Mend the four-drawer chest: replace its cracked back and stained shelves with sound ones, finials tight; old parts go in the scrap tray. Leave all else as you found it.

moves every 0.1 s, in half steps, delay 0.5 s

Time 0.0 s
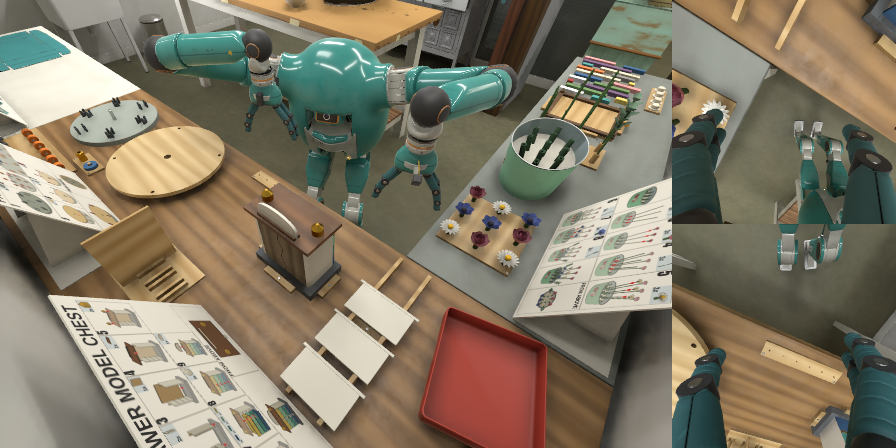C549 R455632458500600501598500479126t500425646i512574647m488574647e384587479 L545631388500600500402500521126t500575645i512426647m488426647e599586438

hold
R500496500 L500494500
R500482500e501504489 L500482500e503504495
R501466502498500501500e504498486 L501464502498500501500e502498493
R501454502e505486490 L500452500e499486496
R501452502e506480492 L501450502e494480496
R500446500e507470496 L501444502e495470497
R500450500498500501500e505464503 L501448502498500501500e494464502
R501462502e504468505 L500460500e497466503
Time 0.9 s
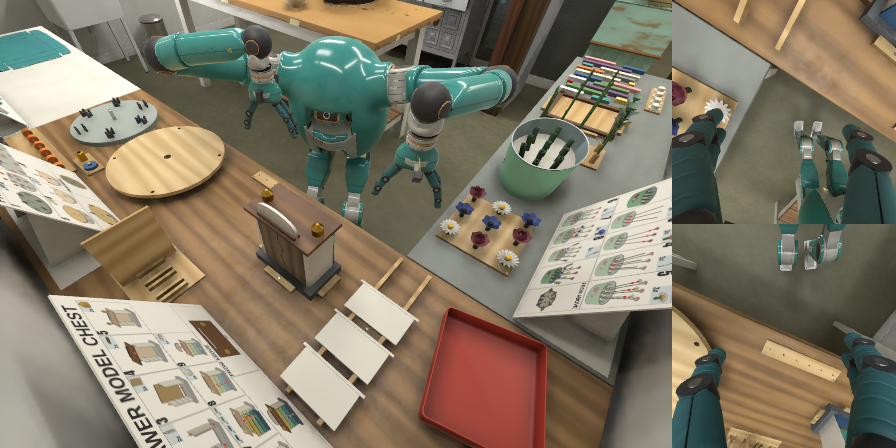C549 R455626458500600500598500479126t500425646i512574647m488574647e384586477 L545626388500600499402500521126t500575645i512426647m488426647e599586437

R501460502e504466507 L501460502e495464504
R500454500e506458511 L500452500e492456507
R500460500e504464511 L500458500e494460506
R498470501e504472511 L501470502e494472506
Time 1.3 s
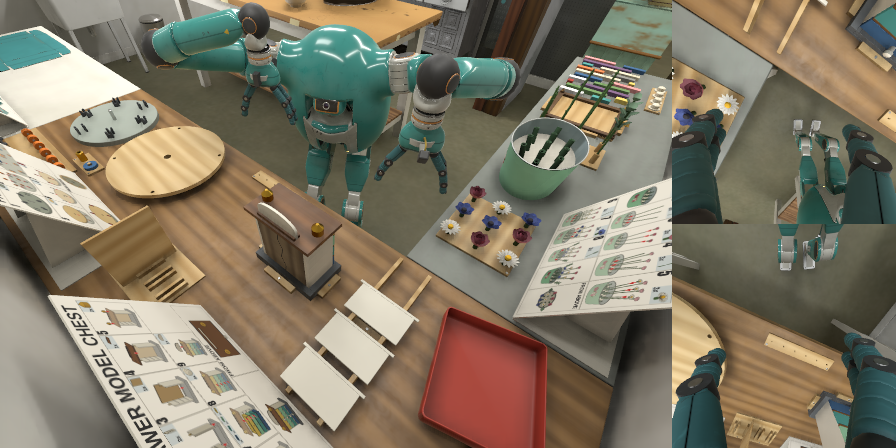C549 R455615459500600499598500479126t500425646i512574647m488574647e386580477 L545614388499600498402500521126t500575645i512426647m488426647e598579437

R500466500e504470513 L500466500e492468509
R502464499e507470515 L500466500e488466510
R500472500e508474518 L499476498e485468511
R499486496502500499500e506484519 L499492496502500499500e485478511
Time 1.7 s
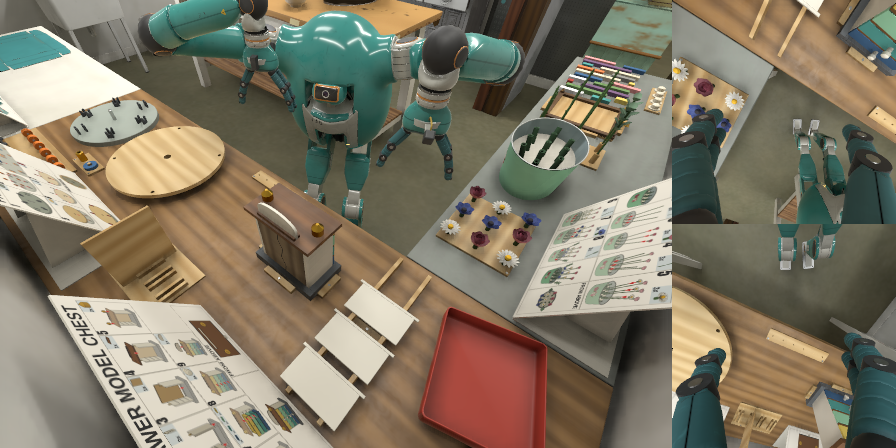C549 R455608459499600499598500479126t500425646i512574647m488574647e387573478 L545606388499600498402500521126t500575645i512426647m488426647e597571439

R498502494504500499500e504502507 L499510496504500499500e486496502
R499510496e501512497 L499516496e494510496
hold
hold
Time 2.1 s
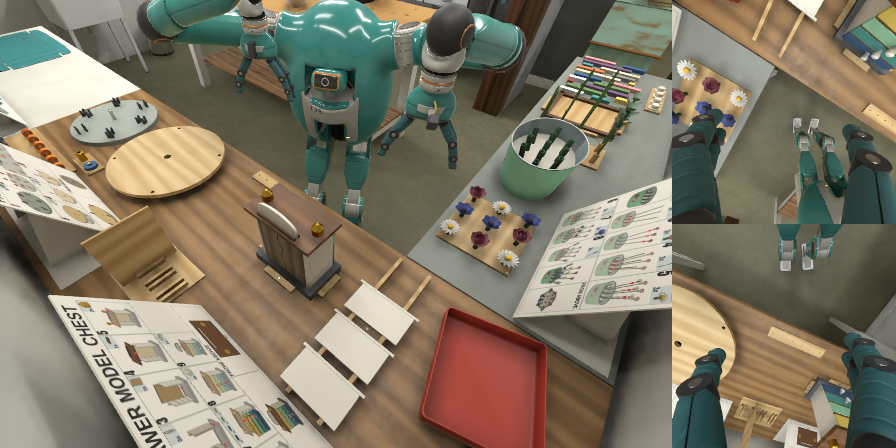C549 R455600459500600499598500479126t500425646i512574647m488574647e388566482 L545598388499600498402500521126t500575645i512426647m488426647e595564441

hold
hold
hold
hold
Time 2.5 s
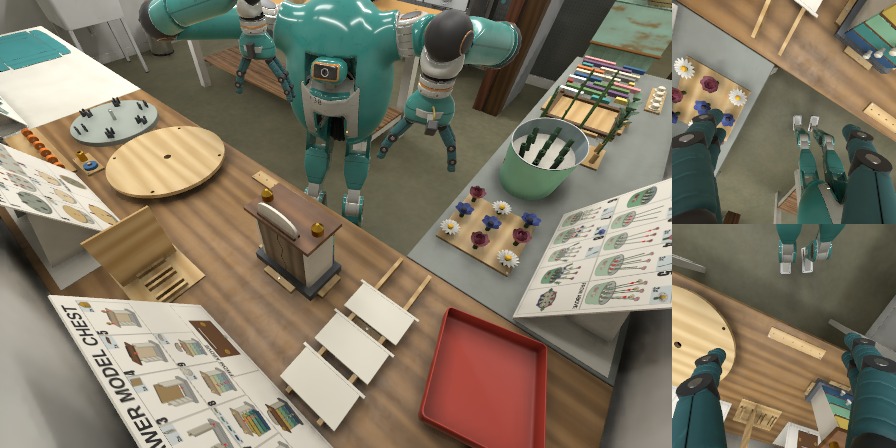C549 R455602458500600501598500479126t500425646i512574647m488574647e388567482 L545602387500600501402500521126t500575645i512426647m488426647e593565441

hold
hold
hold
hold
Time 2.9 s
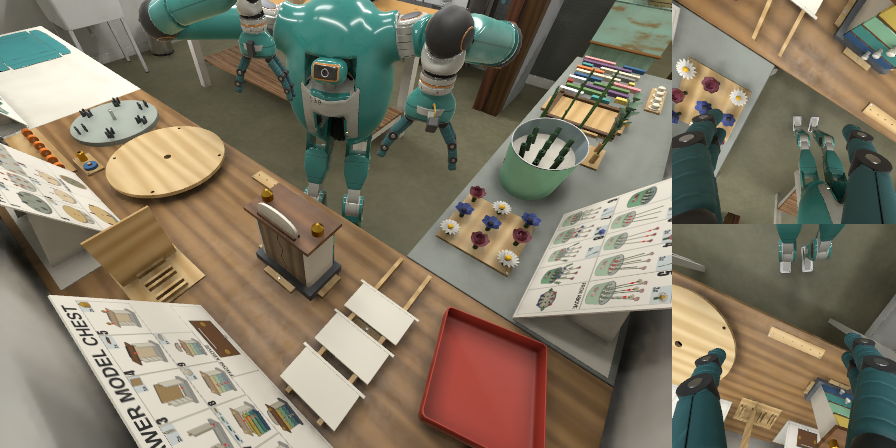C549 R455601458500600501598500479126t500425646i512574647m488574647e388567483 L545601387500600500402500521126t500575645i512426647m488426647e593565441

R501500497500502500500
R504500492497506499500
R508500487492510496500
R512502477489516493500
R517502467486522490500
R521502460483526487500e497496503
R525500452478530484500e496494506
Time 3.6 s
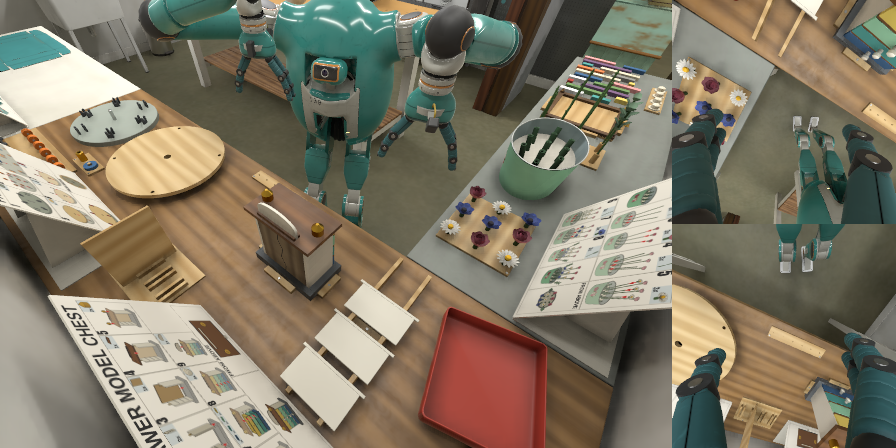C549 R455601458500600500598500478126t500425646i512574647m488574647e389567482 L545601388500600500402500521126t500575645i512426647m488426647e593564441

R524496444474532479500e494496508
R528490436473536475500e496498506
R527486428470538472500e497500503
R531478425468538466500e497502503
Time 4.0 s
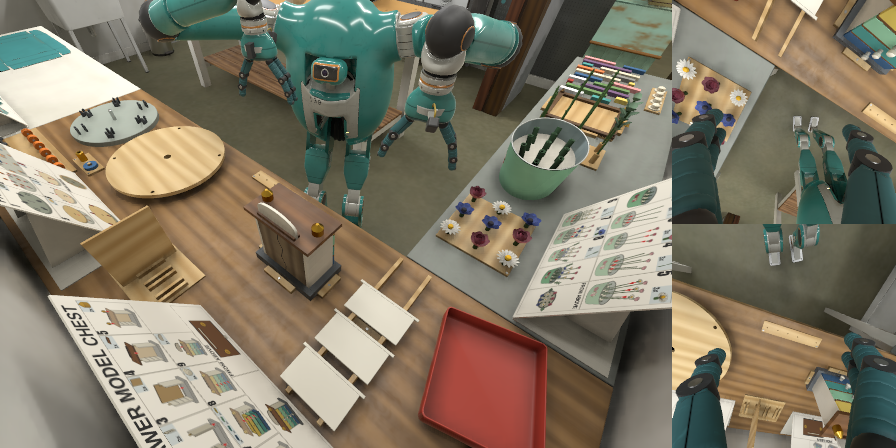C549 R458601452506599491594492466126t500425646i512574647m488574647e388567482 L545600388500600500402500521126t500575645i512426647m488426647e593564441

R531470421466538460500e494500506
R531460421465536457500e494496508
R532450423464532453500e492496509
R533442426463526449500e494498508
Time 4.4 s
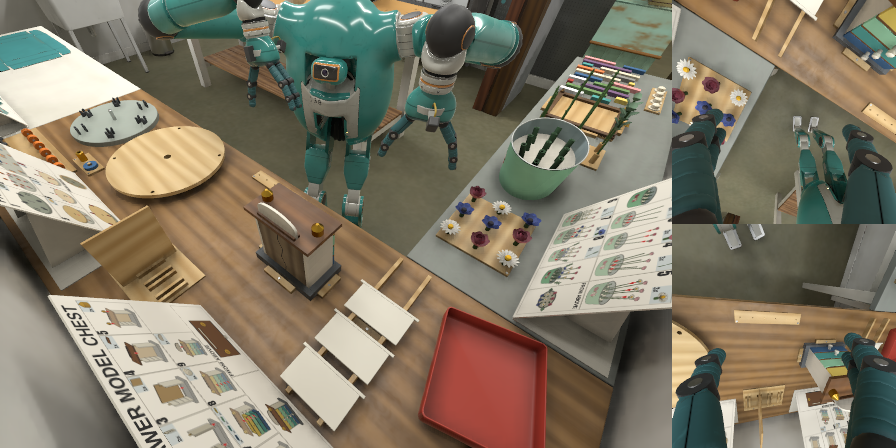C549 R465600436517593467576466445126t500425646i512574647m488574647e388566483 L545600388500600500402500521126t500575645i512426647m488426647e593564441

R534436435464520446500e492502507
R535426447465512442500e492500509
R538424461467504441500e492500509
R543420478469494443500e494498508
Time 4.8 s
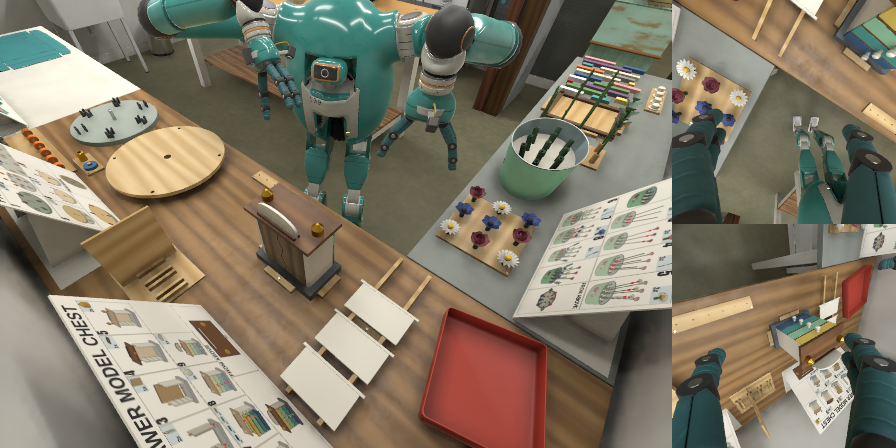C549 R472591419531574440545433441126t500425646i512574647m488574647e387566484 L545600388500600500402500521126t500575645i512426647m488426647e593564441

R547428497474484445500e494500506
R549438514480474450500e492502507
R550448532486464456500e492502507
R550460551493456464500e494500508
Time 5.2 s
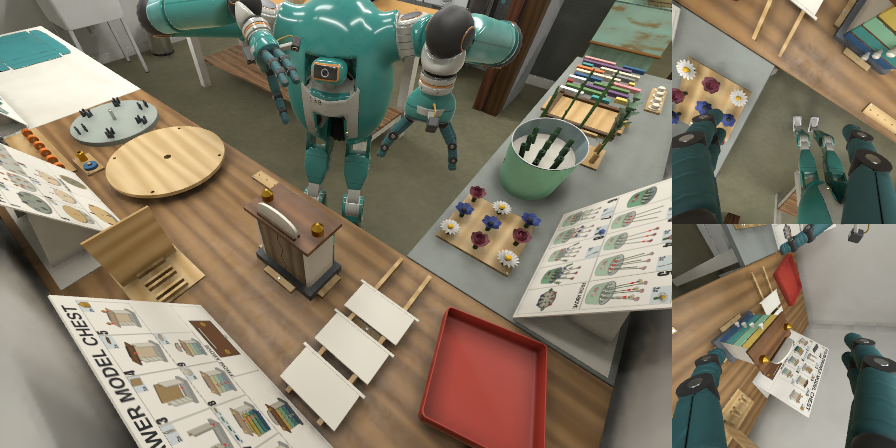C549 R479578407545545423511411455126t500425646i512574647m488574647e386565485 L545601388500600500402500521126t500575645i512426647m488426647e593564441

R550484566500450475500e494500508
R548500577503446484500e497498505
R547518582505444496500e500496500
R546530584506442511500e506490494
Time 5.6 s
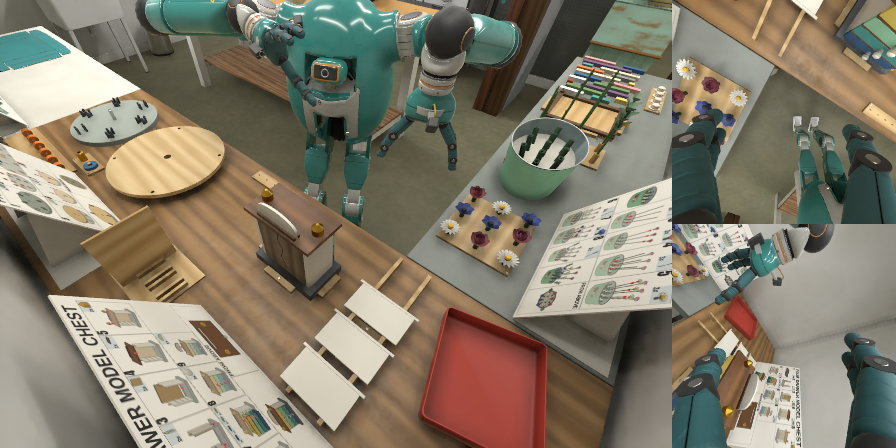C549 R489563407566510426480407470126t500425646i512574647m488574647e385565487 L545601388500600500402500521126t500575645i512426647m488426647e593564441

R541530583500444521500e517488486
R535540577496446533500e523484480
R526550569494450540500e528480476
R513560555492456547500e532478475
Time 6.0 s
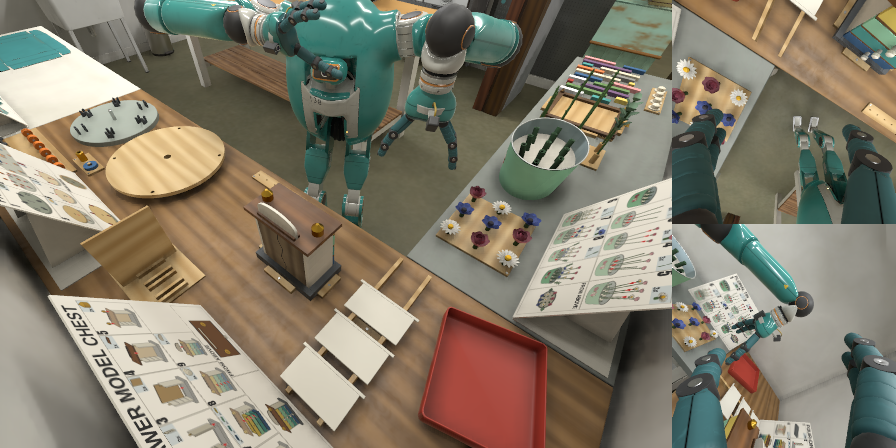C549 R501560423589497455478411461126t500425646i512574647m488574647e385564488 L545600388500600500402500521126t500575645i512426647m488426647e593564441

R501562542491462551500e535472478
R486566528491470557500e536472480
R473566515492476559500e534474481
R463564501492484559500e534474483
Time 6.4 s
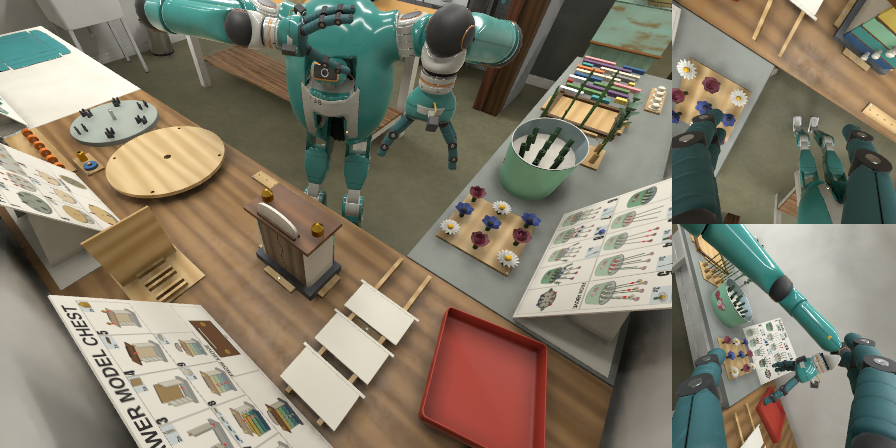C549 R509568441599515494511410458126t500425646i512574647m488574647e389561484 L545600388500600500402500521126t500575645i512426647m488426647e593565441

R455558489492490559500e533476485
R450544482491496557500e532476488
R447538477492500553500e530478488
R445528471491504551500e528480489
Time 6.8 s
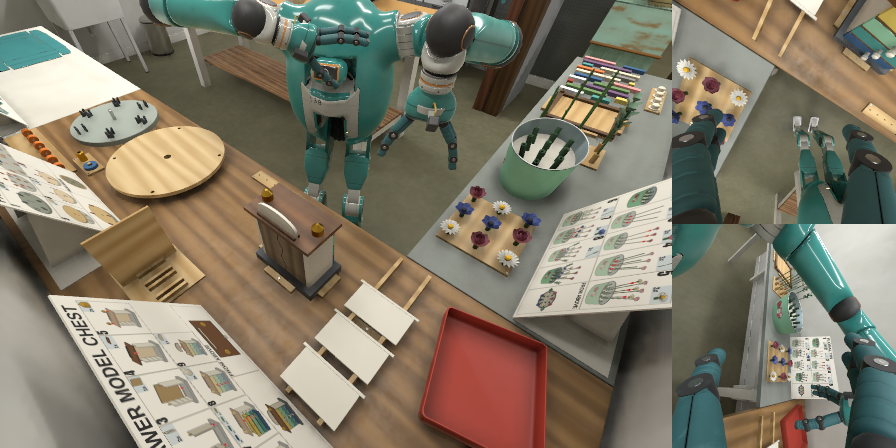C549 R507584450581556517559423474126t500425646i512574647m488574647e396556480 L545600388500600500402500521126t500575645i512426647m488426647e593564441

R444516470488506548500e527480491
R449510472489508544500e525482494
R454502473489510539500e523484495
R459498475490510535500e522484495
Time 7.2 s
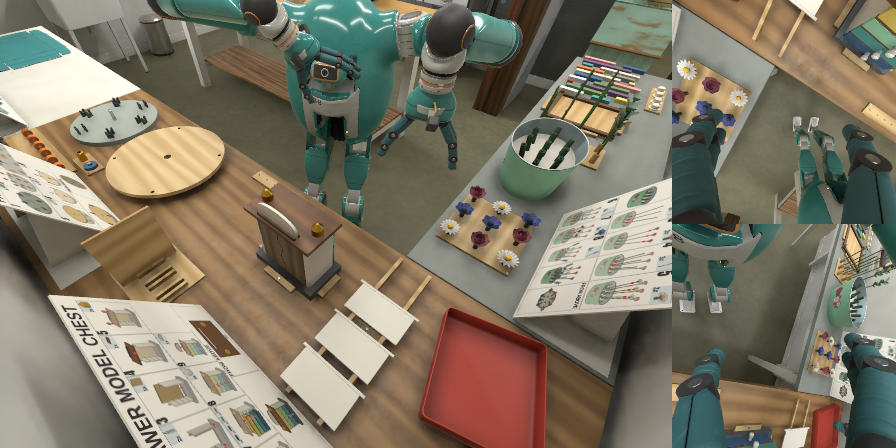C549 R497595447554582517584449480126t500425646i512574647m488574647e402552477 L545600388500600500402500521126t500575645i512426647m488426647e593564441

R464498478493510530500e517490495
R469494483493508523500e514490498
R477492486493506517500e510492499
R483496493495506512500
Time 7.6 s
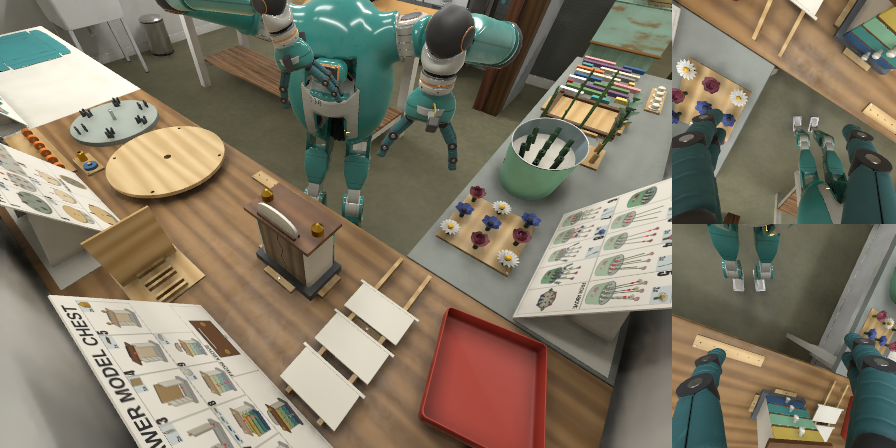C549 R483598440521598507596481478126t500425646i512574647m488574647e407548475 L545600388500600500402500521126t500575645i512426647m488426647e593564441

R490500495498504507500
hold
hold
hold
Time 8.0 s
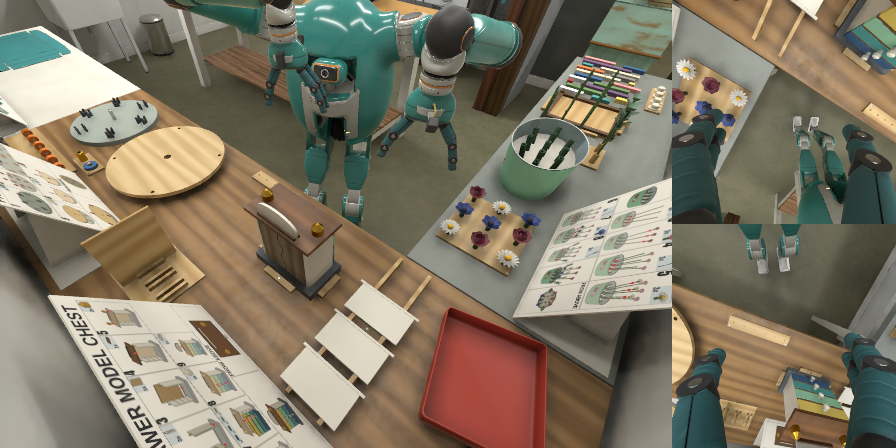C549 R476597436505600502596496473126t500425646i512574647m488574647e410546475 L545600387500600500402500521126t500575645i512426647m488426647e593564441

Rt500507500i500493500m500493500 L493500511500510500500t500492500i500508500m500508500e503490503
Rt500512500i500488500m500488500 L484498522500522500500t500488500i500512500m500512500e504482507
Rt500511500i500489500m500489500 L472496538500538500500t500489500i500511500m500511500e506486506
Rt500509499i500490499m500490499 L459494555500554500500t500491500i500511500m500511500e506490506
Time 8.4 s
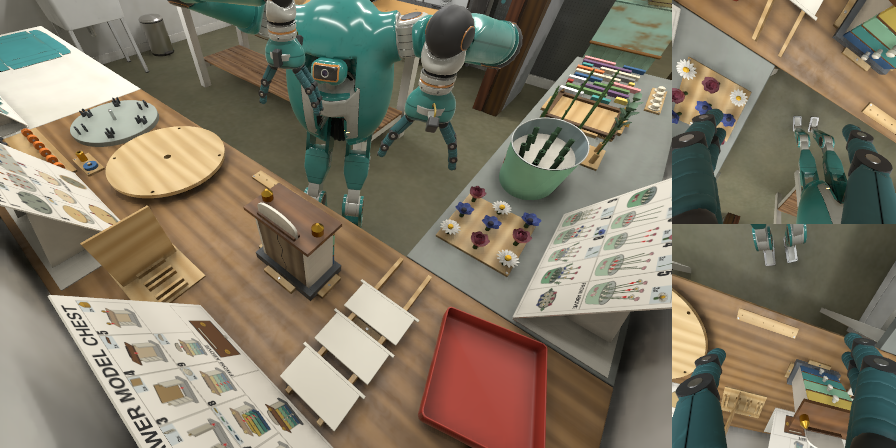C549 R474597435500600500596500470126t500425646i512574647m488574647e411545475 L545600388500600500402500521126t500575645i512426647m488426647e593564441

Rt500507500i500489500m500489500 L447496571502570499500t500493500i500511500m500511500e502482506
R500498500t500506500i500489500m500489500 L440490580500582500500t500494500i500511500m500511500e497480505
Rt500506500i500488500m500488500 L437492585500586500500t500494500i500511500m500511500e491490499
Rt500507500i500489500m500489500 L436492583502584499500t500494500i500511500m500511500e484494495
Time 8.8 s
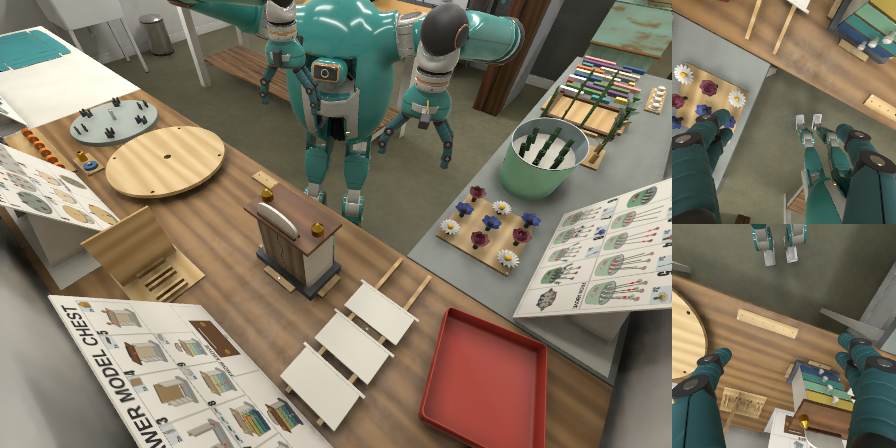C549 R474597435500600500596500471110t500436646i512563647m488563647e411545475 L542600392500600500407500536110t500564646i512437647m488437647e594562442

Rt500507500i500489500m500489500 L445494572502572499500t500493500i500511500m500511500
Rt500508500i500488500m500488500 L456494560503560501500t500492500i500511500m500511500
Rt500509500i500488500m500488500 L470498543503542501500t500491500i500512500m500512500
Rt500509500i500488500m500488500 L481498525500526500500t500491500i500512500m500512500
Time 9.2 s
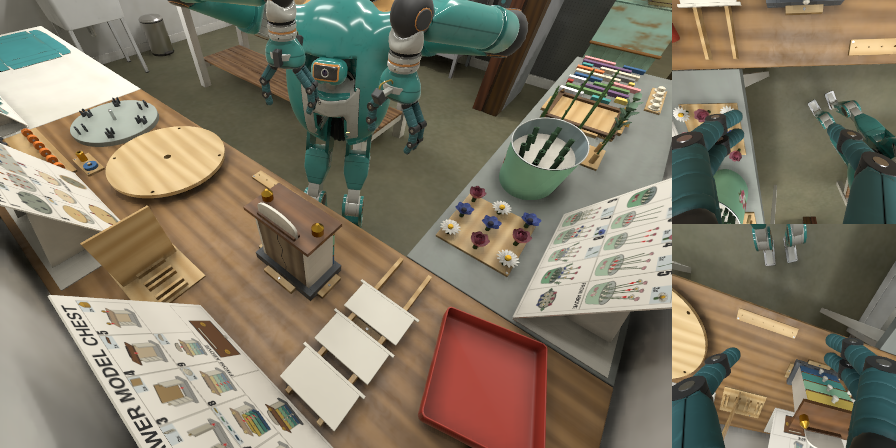C549 R474597435500600500596500471089t500444646i512550647m488550647e411545475 L530598409500600499442501581090t500556646i512450647m488450647e594559443

Rt500509500i500489500m500489500 L489498512500514500500t500491500i500512500m500512500
Rt500510500i500495500m500495500 Lt500491500i500506500m500506500
Rt500512500i500495500m500495500 Lt500489500i500505500m500505500
Rt500512500 Lt500488500
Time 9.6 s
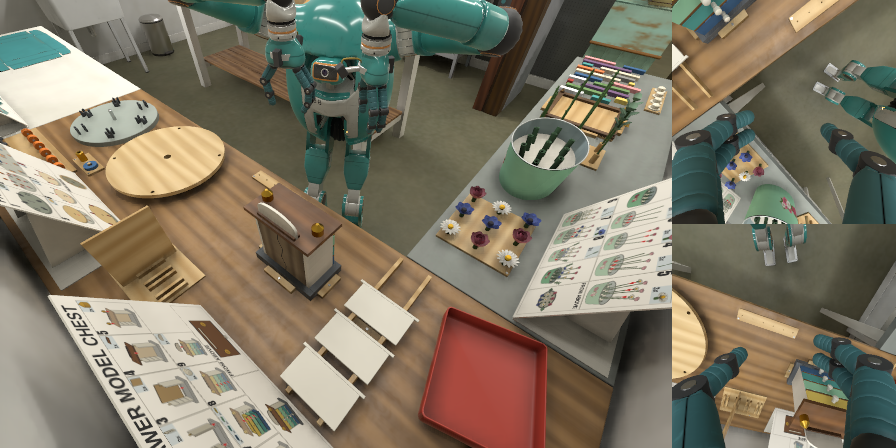C549 R474597435500600500596500471063t500454646i512535647m488535647e411545475 L520597423501600500486500599064t500546646i512465647m488465647e590558441

Rt500504499i500494499m500494499 Lt500496499i500505499m500505499
Rt500514495i500487496m500487496 Lt500485495i500513496m500513496
Rt500505499i500497499m500497499 Lt500494499i500503499m500503499 B501501499
Rt500501501i500504501m500504501 Lt500488497i500506498m500506498 B504505495
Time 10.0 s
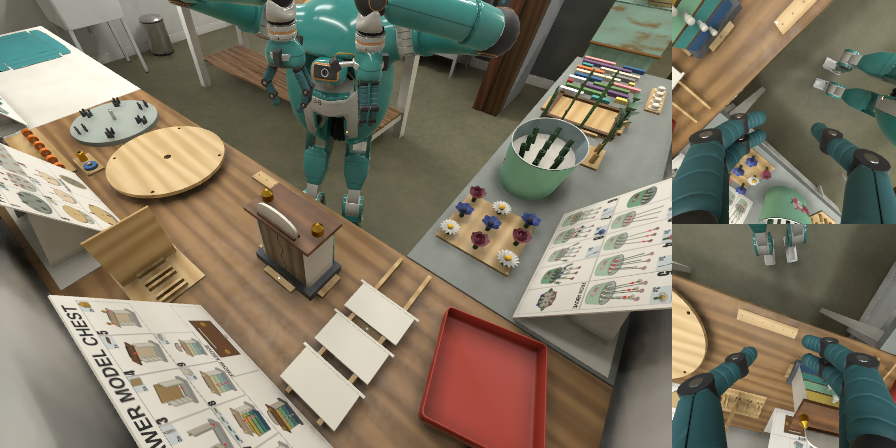C549 R474597435500600500596500471043t500467646i512527647m488527647e411545475 L519597424501600500490500599044t500534646i512474647m488474647e589558441

Lt500503502i500493502m500493502 B509509490
B514514484
Lt500506502 B518518480
B522522475
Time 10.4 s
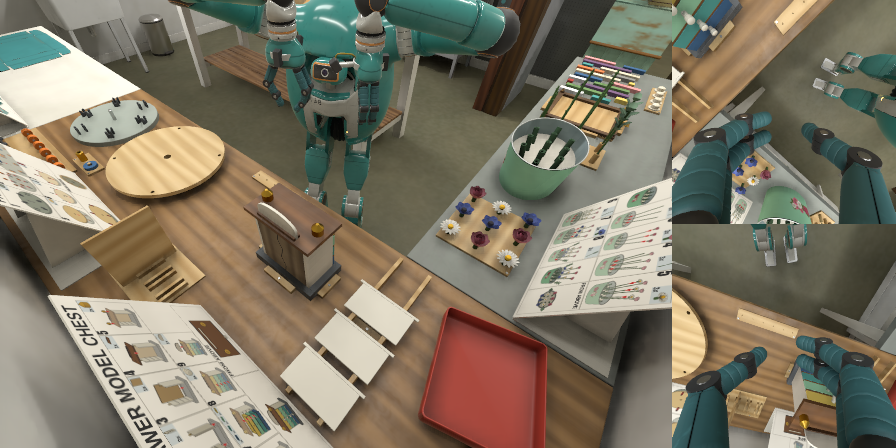C549 R474597435500600500596500470023t500477643i512518645m488518645e411545475 L519597424501600500490500599024t500523643i512482645m488482645e589558441

B526526471
B529529468
B532531465
B535533462
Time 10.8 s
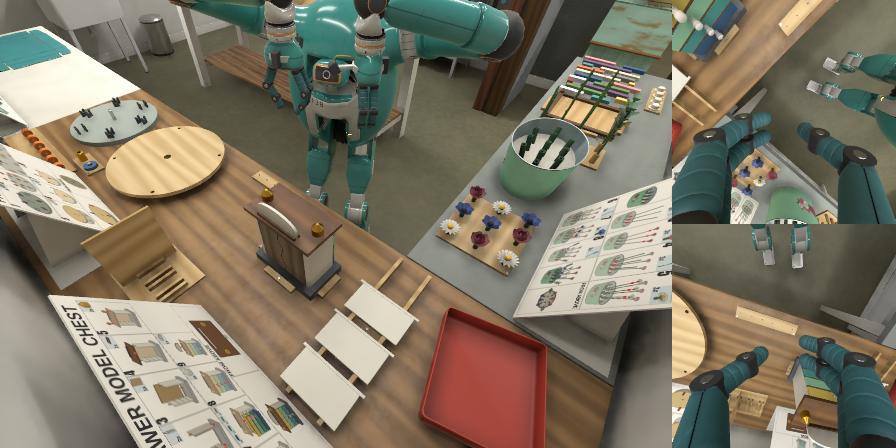C549 R474597430501600500594499466034t500474646i512525647m488525647e412545472 L518597417501600500494500600032t500525645i512476646m488476646e589558431

B536535460
B537536459
B537536458
B538536458
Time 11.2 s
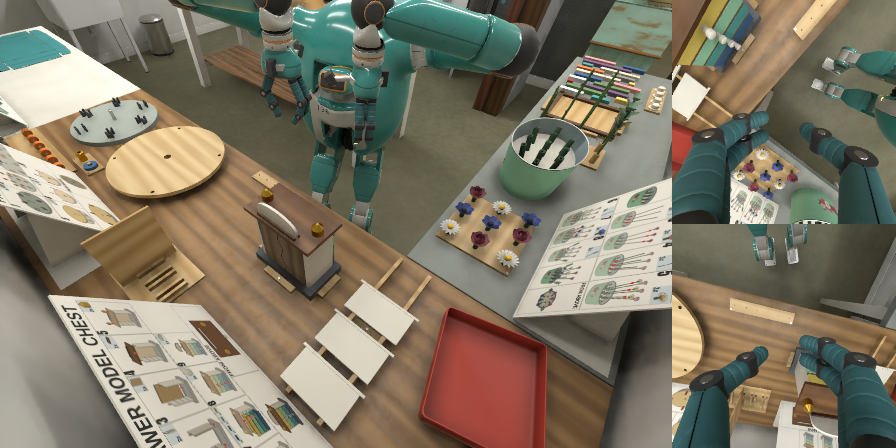C549 R473597419500600500591499458034t500474646i512525647m488525647e416545467 L516597402501600500503500600034t500526645i512475647m488475647e588558409

B537536459
B536535460
B534533462
B532531465
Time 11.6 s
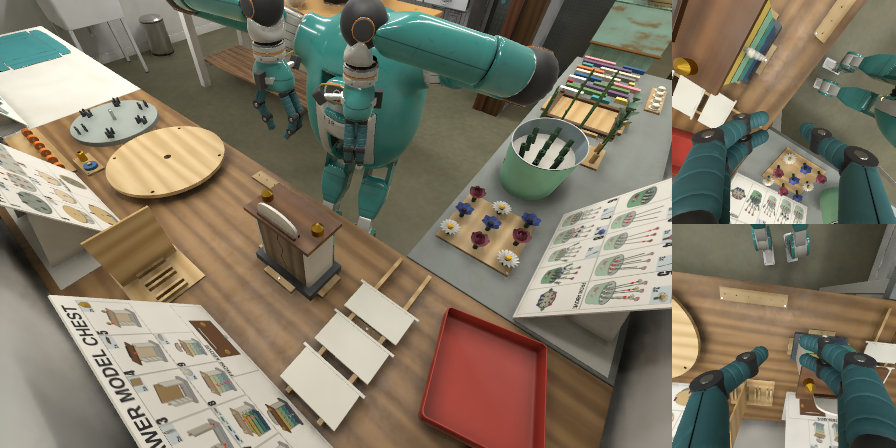C549 R470597403500600500584500445034t500474646i512525647m488525647e419545459 L510597380501600500517500598034t500526645i512475647m488475647e583558380

B529528468
B525525471
B521521475
B518518480
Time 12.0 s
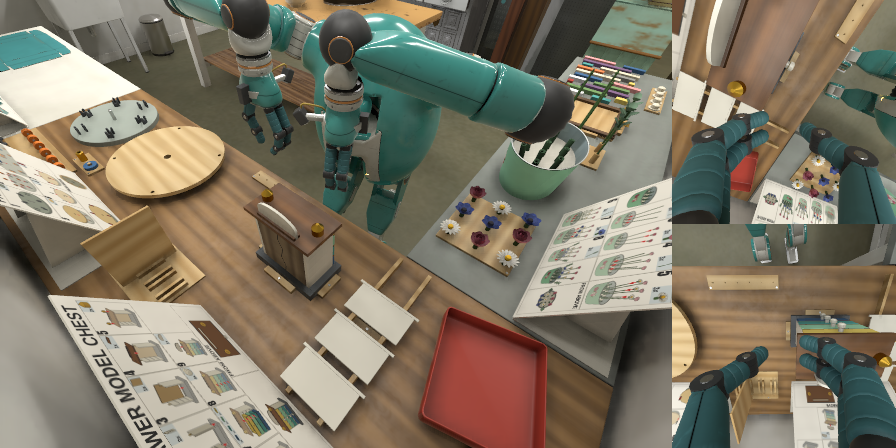C549 R466597391500600500578500437034t500474646i512525647m488525647e421545451 L503597364501600500527500596034t500526645i512475647m488475647e574558354

B514514485
B509509490
hold
hold
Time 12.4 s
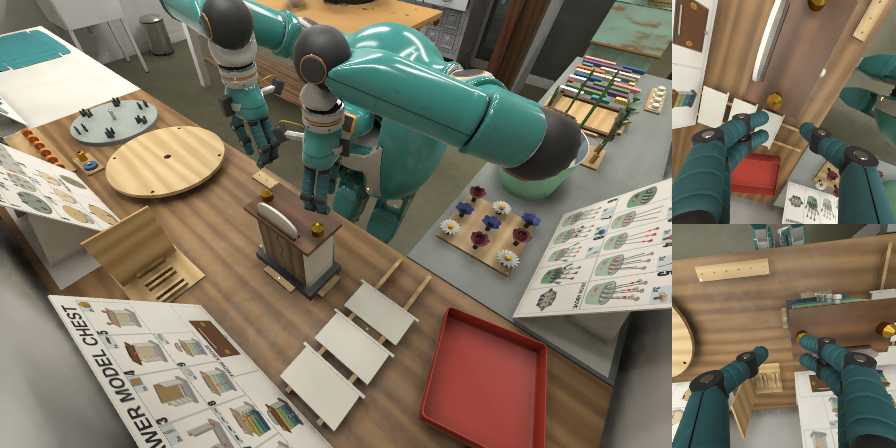C549 R461597381500600500571500430034t500474646i512525647m488525647e423545446 L495597350501600500537500593034t500526645i512475647m488475647e566558335

hold
hold
hold
hold
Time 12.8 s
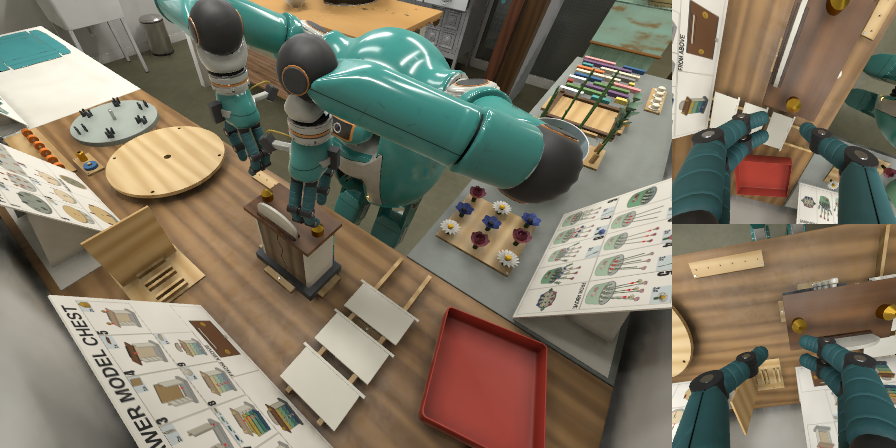C549 R459597378500600500570500428034t500474646i512525647m488525647e423545443 L493597346501600500539500592034t500526645i512475647m488475647e563558328

hold
hold
B498500500
B489501500
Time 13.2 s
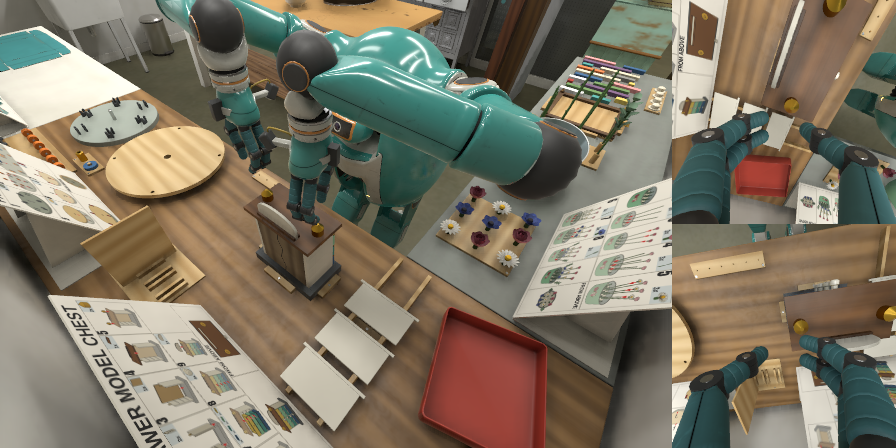C549 R460597378500600500570500428034t500474646i512525647m488525647e423545444 L493597347500600500539500592034t500526645i512475647m488475647e563558328

B479503500
B474504500
B482503500
hold
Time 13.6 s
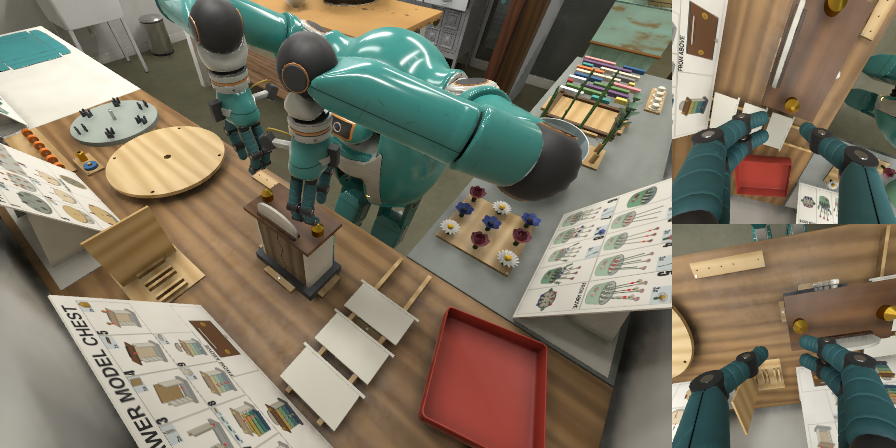C549 R460597378500600500570500428034t500474646i512525647m488525647e423545444 L493597347501600500539500592034t500526645i512475647m488475647e563558328

hold
hold
hold
hold
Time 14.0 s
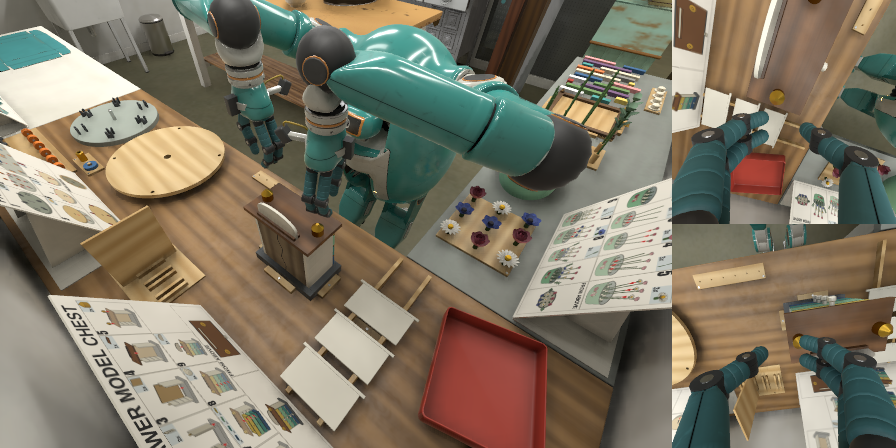C549 R468596386500600499570500428034t500474646i512525647m488525647e430545450 L502596354500600499539501592034t500526645i512475647m488475647e570558334

hold
hold
hold
hold
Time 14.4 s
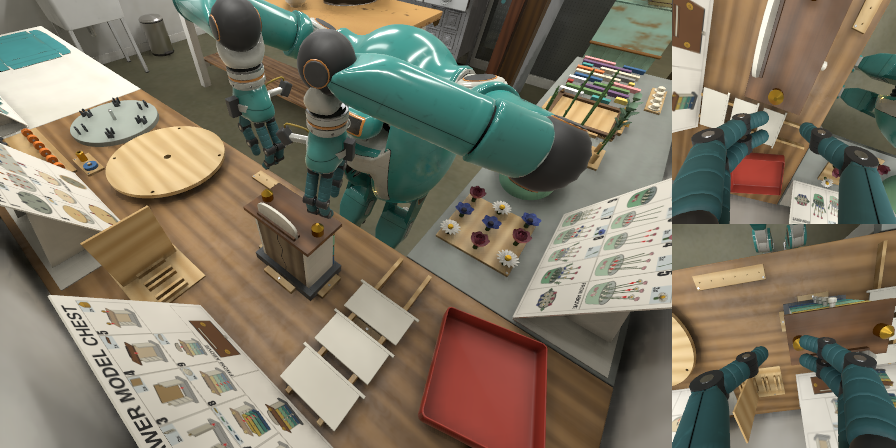C549 R466597384501600500570500428034t500474646i512525647m488525647e429545449 L499597352501600500539500592034t500526645i512475647m488475647e569559334

R502502499t500501500i500499500m500499500 L501502502t500499500i500501500m500501500
R499514492t500503499i500498499m500498499 L496512499t500498500i500502500m500502500
R498528480t500506498i500495499m500495499 L486528496t500494499i500505499m500505499
R496542468500498500500t500502500i500499500m500499500 L479540492t500499500i500501500m500501500
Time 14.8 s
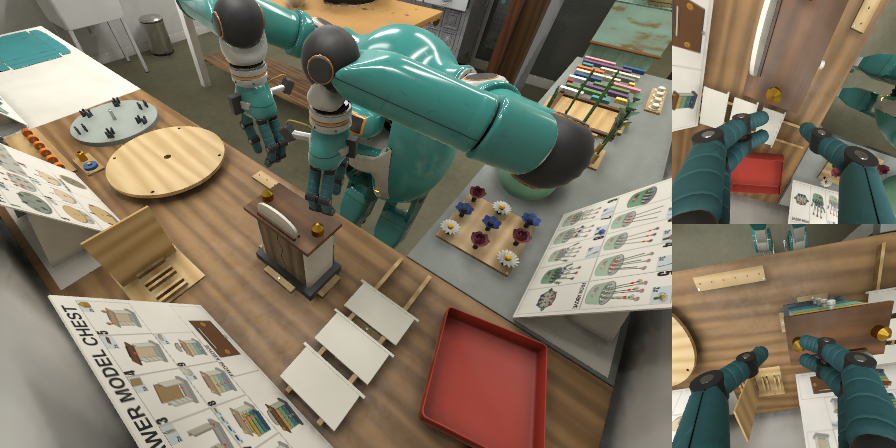C549 R466597384500600500570500428034t500474646i512525647m488525647e429545449 L500597352501600500539500592034t500526645i512475647m488475647e570559334

R497548463t500499501 L477546493t500501500i500499500m500499500
R498542469501498502500 L479542494501500502500
R499532477 L484530497
R500518487 L493516498
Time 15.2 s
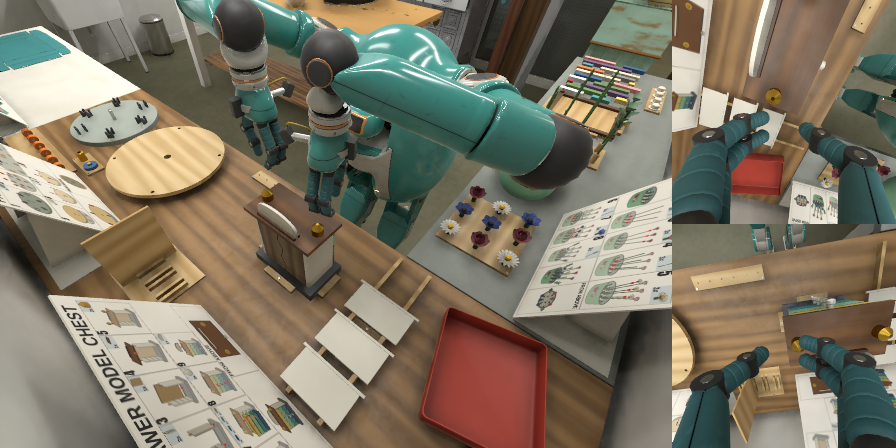C549 R466601381500600500570500428028t500478644i512522646m488522646e430547448 L498601352501600500539500592028t500523645i512478646m488478646e569560334

hold
hold
R500500500
R500502500t500503500i500497500m500497500 L500502500t500497500i500504500m500504500
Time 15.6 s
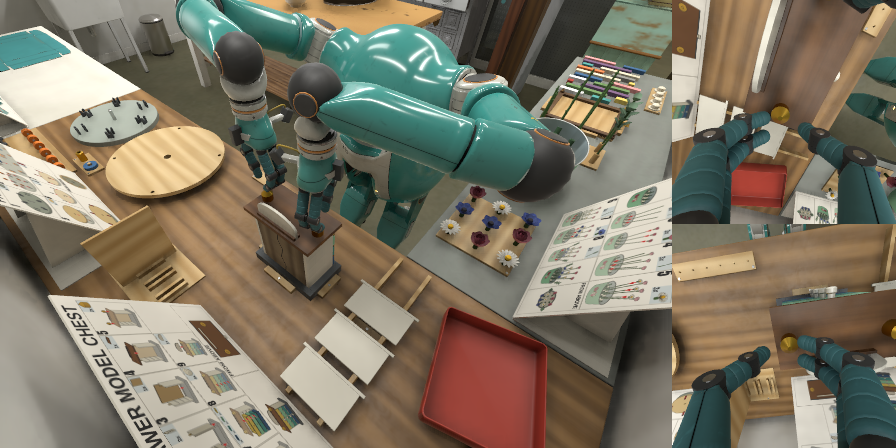C549 R466609375500600500571501429030t500476646i512523646m488523646e431551442 L494609351500600500539500592031t500524645i512477646m488477646e566564333

R500512500t500506498i500496499m500496499 L500512500t500494499i500505499m500505499
R500522500t500503500i500497500m500497500 L500522500t500498500i500503500m500503500
R499528498t500507498i500495499m500495499 L500528500t500493498i500506499m500506499
R499526498t500499501i500501501m500501501 L500526500t500485494i500512496m500512496
R500516500i500501501m500501501 L500516500t500497500i500502500m500502500
Lt500505502i500497501m500496501
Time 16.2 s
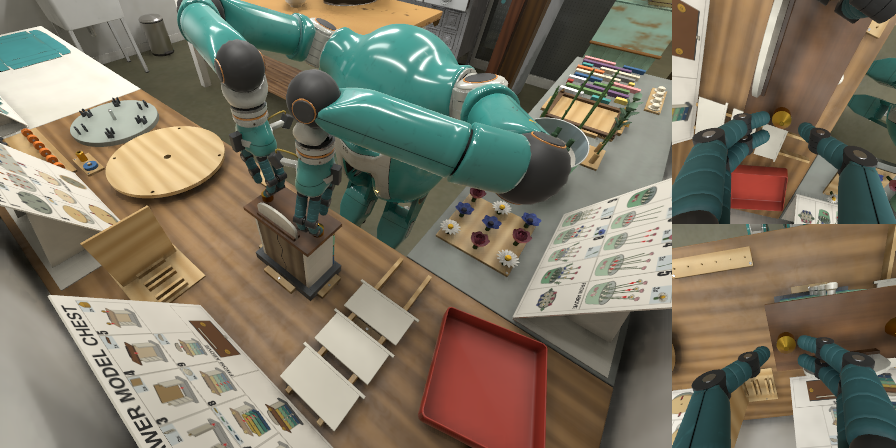C549 R466610375500600500571500429028t500477646i512522646m488522646e431552441 L494610351500600500539500592028t500523645i512478646m488478646e566565333

Lt500506503m500495502
Lt500505502i500497501m500496501
Rt500504500i500495500m500495500 Lt500497501i500503501m500503501
Rt500505500i500494500m500494500 Lt500494500i500505500m500505500
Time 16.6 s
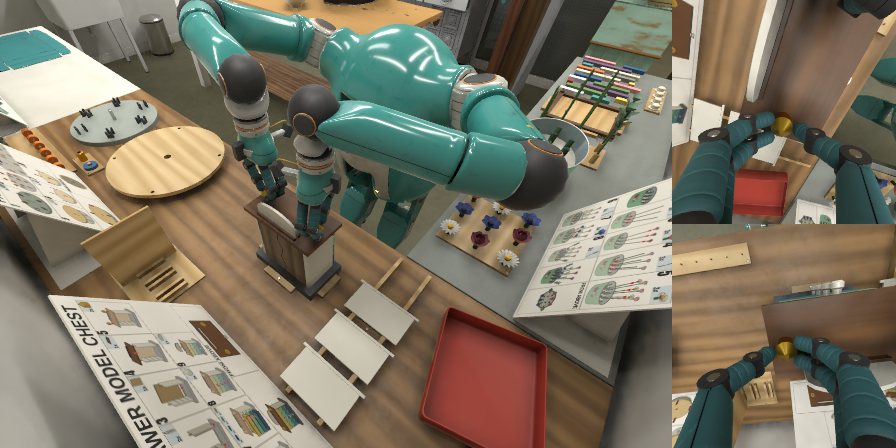C549 R466616375500600500571500429022t500480645i512520647m488520647e431555441 L494615351500600500539500592016t500516643i512483645m488484645e566567332

Rt500505500i500494500m500494500 Lt500493500i500506500m500506500
Rt500501499i500498499m500498499 Lt500493499i500501499m500506499
Rt500507497i500494497m500494497 Lt500496498i500504498m500503499
Rt500514494i500490495m500489495 Lt500489495i500509496m500507497
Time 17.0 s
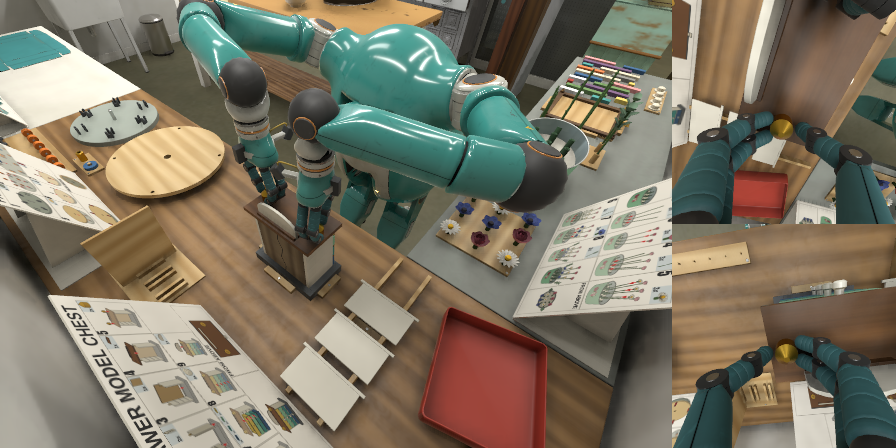C549 R465616375500600500571500429024t500479646i512520647m488520647e431555441 L494615351500600500539500592026t500522646i512480647m488479647e566568332

Rt500518493i500487495m500486495 Lt500486494i500512496m500510496
Rt500517493
Rm500486495 Lt500487495
hold
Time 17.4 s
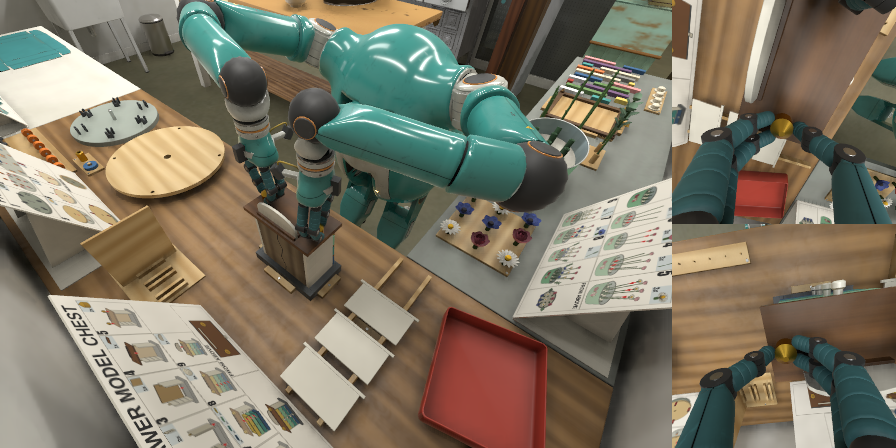C549 R466616375500600500571500429018t500482645i512516647m488517647e431555441 L494615351500600500539500592017t500517646i512481647m488484647e566568332

R500498500499490498500 L500498500500492500500
R499498498500450500500 L498498501500450500500
R499498498500406500500 L498498501500404500500e499486503
R499498498498384501500 L498498501500384500500
R499498498499378503500 L498498501500380500500t500486494i500511496
R499498498501378502500 L497498499500378500500t500485494i500513496m500511496
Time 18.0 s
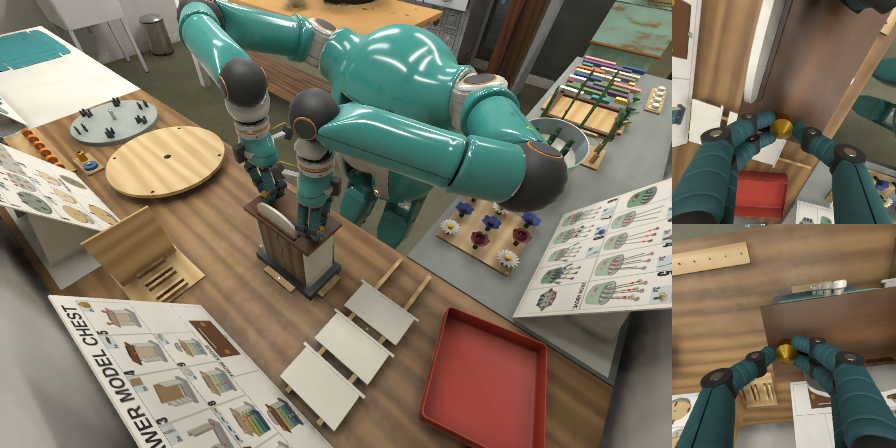C549 R466616375500600500572500431015t500484645i512516646m488516647e430555441 L494615351500600500537500593016t500516646i512483647m488484647e566568332

R501500497501380502500 L499498498500378500500t500483492i500514495m500512495e504480505
R502500499500380500500 L499498498500378500500t500482492i500515495m500513495
R502498499499378503500 L497498499500380500500
R502500499499378503500 L499500498500380500500
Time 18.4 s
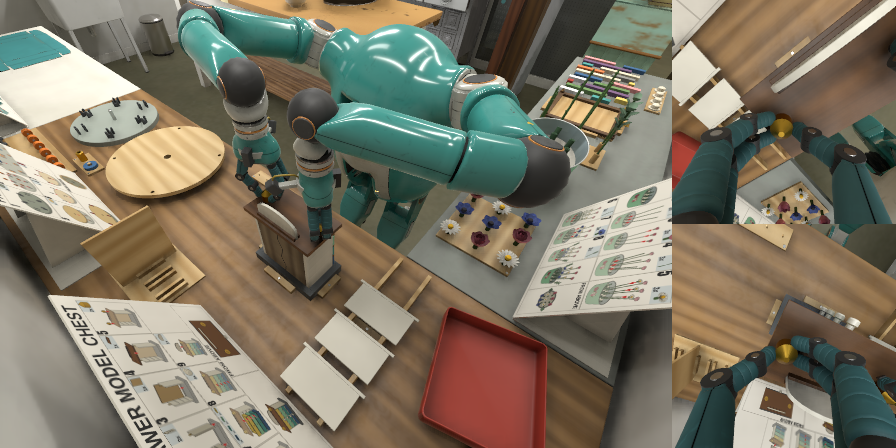C549 R465616374500600500599500513015t500484645i512516646m488516647e429559440 L494615351500600500450500587015t500516646i512483647m488485647e566565333

R502498499501378502500 L500500500500380500500
R502498499501380502500 L502498499500380500500e506480504
R503500501500380500500 L501498497500380500500
R501498502500380500500 L502498499500378500500
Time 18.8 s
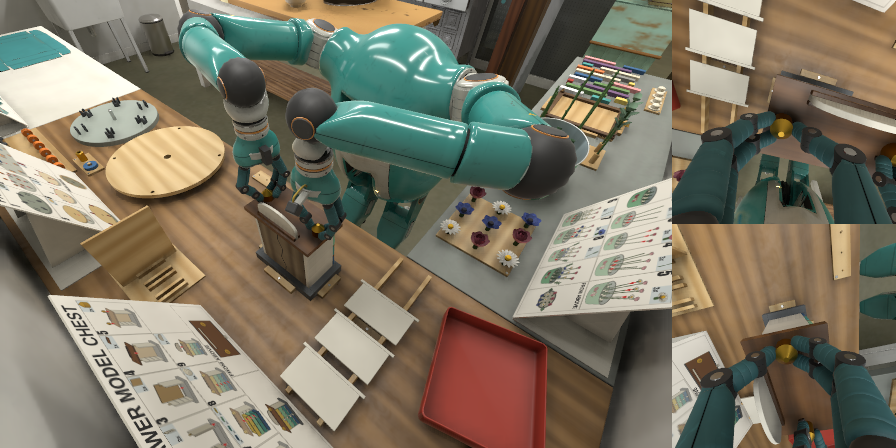C549 R466616374500600500551500586015t500484645i512516646m488516647e429562439 L493615351500600500401500515015t500516646i512483647m488485646e566562334

R501498502499378503500 L502498499500378500500
R503500501499378503500 L504498499500378500500
R501500502501378502500 L504498499500378500500
R501498502500378500500 L503498501500378500500e504478507
